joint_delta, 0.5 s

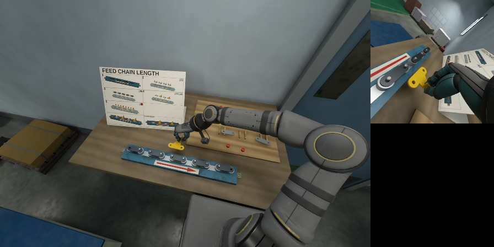R joints 36 46 75 114 -11 31 -56, 376 281 939, -3 10 -100, 1 100 10, 0, tips 13 32 104, 20 43 105, 6 43 105. Torso joints 536. Base. Head 13 50. Camera 15 176 1504, 62 14 -77, 23 -97 0

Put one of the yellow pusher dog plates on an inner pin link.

R458457511549517437554500t501517493i498493497m499493496 B500500500
